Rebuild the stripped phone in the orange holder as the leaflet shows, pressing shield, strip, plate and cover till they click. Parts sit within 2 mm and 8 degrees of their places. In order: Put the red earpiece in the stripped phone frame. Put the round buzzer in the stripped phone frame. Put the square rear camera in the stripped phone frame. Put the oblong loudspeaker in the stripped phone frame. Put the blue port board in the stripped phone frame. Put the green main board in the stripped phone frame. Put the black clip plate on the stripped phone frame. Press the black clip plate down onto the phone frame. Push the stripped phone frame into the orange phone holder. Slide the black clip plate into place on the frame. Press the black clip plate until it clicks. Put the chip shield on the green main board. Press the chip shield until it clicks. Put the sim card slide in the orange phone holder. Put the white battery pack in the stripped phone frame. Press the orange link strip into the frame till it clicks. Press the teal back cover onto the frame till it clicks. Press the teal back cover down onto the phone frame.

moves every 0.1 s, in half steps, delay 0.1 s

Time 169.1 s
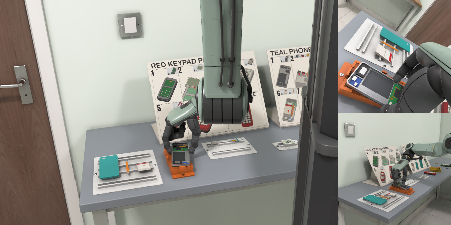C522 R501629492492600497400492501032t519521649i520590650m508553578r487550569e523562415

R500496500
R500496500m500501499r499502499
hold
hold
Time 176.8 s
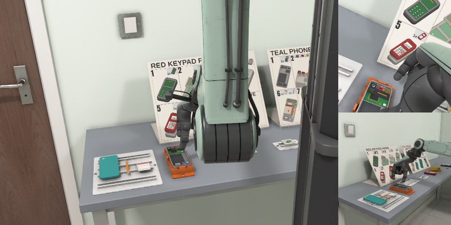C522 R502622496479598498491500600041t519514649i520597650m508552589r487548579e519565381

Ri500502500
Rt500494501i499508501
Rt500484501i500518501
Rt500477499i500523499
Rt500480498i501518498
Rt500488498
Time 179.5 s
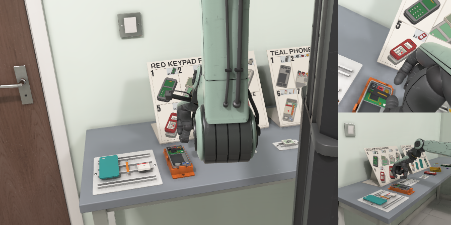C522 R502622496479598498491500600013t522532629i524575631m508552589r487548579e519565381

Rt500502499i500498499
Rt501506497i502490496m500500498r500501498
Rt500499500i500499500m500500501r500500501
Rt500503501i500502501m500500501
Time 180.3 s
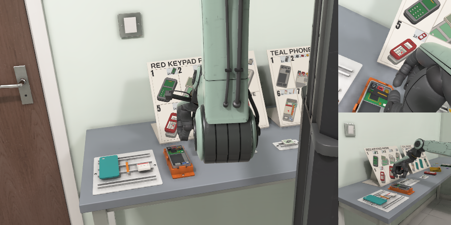C522 R502622496479598498491500600000t523543626i525567628m508552588r487548578e519565381

Ri499506503r500500502
hold
hold
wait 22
R496502501
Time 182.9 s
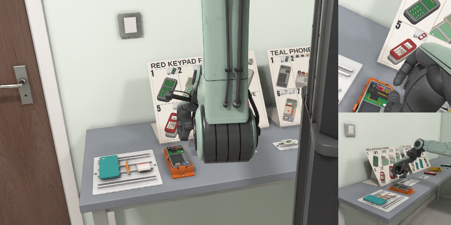C522 R502622496479598498491500600004t523540629i524573631m508552590r487548580e519565381

R491502503
R488504505
R488508505501502499500
R491512503
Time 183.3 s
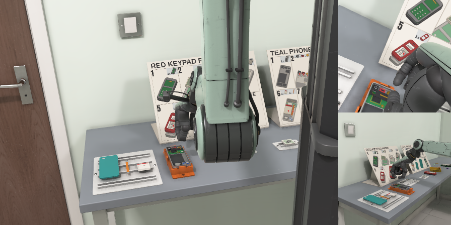C522 R500623497480598499492500600004t523540629i524573631m508552590r487548580e519565382

R493514501501502501500
R494516500501502501500
R497518500
R499520501500502500500
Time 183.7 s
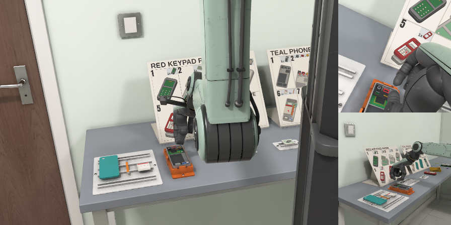C522 R499627497479598500493499600004t523540629i524573631m508552590r487548580e520565382

R499520501
R500514500503502500500
hold
R500502497
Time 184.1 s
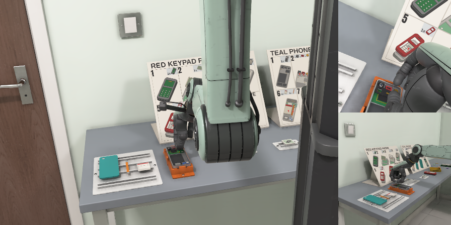C522 R499630497479598501494498600004t523540629i524573631m508552590r487548580e520565381

R500500500
hold
R497500500
R494504500
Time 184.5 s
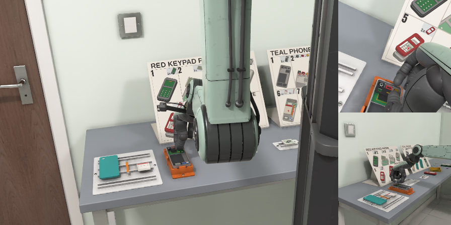C522 R498630497479598501494498600004t523540629i524573631m508552590r487548580e520565381

R493506498
R496510498499502501500
R499512499
R500512500500500500500
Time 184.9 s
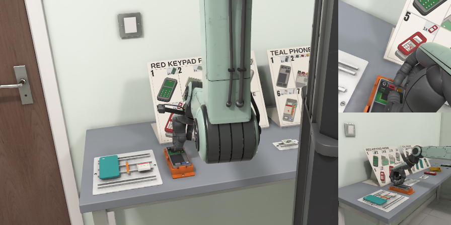C522 R498632497479598500495499600004t523540629i524573631m508552590r487548580e520565382

R500510500
hold
hold
hold
hold
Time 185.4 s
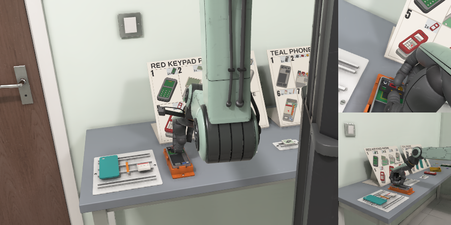C522 R498633497479598501495498600003t523540629i524573630m508552590r487548580e520565382

hold
hold
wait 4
R500502497
hold
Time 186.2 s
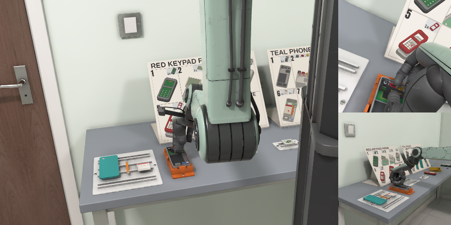C522 R498633497479598501495498600004t523540629i524573630m508552590r487548580e520565382

hold
Ri499500501
hold
Rt500503500i500498500
Rt500505500i501495500
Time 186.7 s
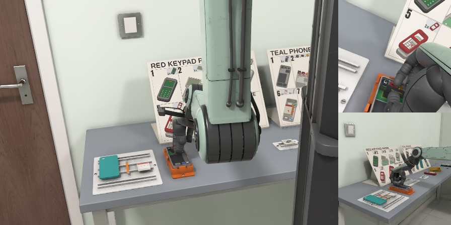C522 R498633497479598501495498600004t523540629i524573631m508552590r487548580e520565381

hold
Rt500499500i500499500
Rt500501499i500499499m500500498r500500498
Rm500500497r500500497
Rt500503499i500498499m500500496r500500497
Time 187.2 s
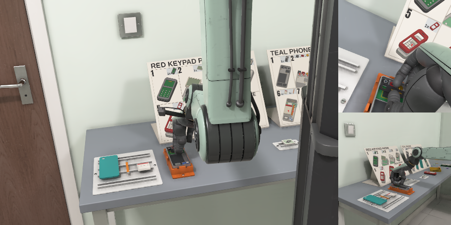C522 R498633496479598500495498600001t522541629i524570631m508552589r487548579e520565381

Rm500500497r500501497
Rm500500497
R500496500r500501498
R500492500
